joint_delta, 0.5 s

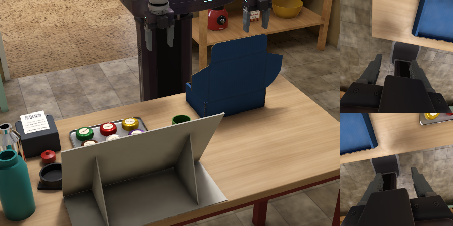R joints 2 21 7 137 -1 15 -1, 326 -198 221, 0 -1 -100, 1 -100 0, 68. L joints -2 4 33 122 0 20 2, 326 180 221, 1 0 -100, 0 -100 0, 67. Torso joints 781. Base. Camera 1833 -750 963, -79 30 -54, 37 93 -2

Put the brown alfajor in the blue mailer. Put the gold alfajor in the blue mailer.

R508502500499507499486500 L492500499499495501513500 B505457500
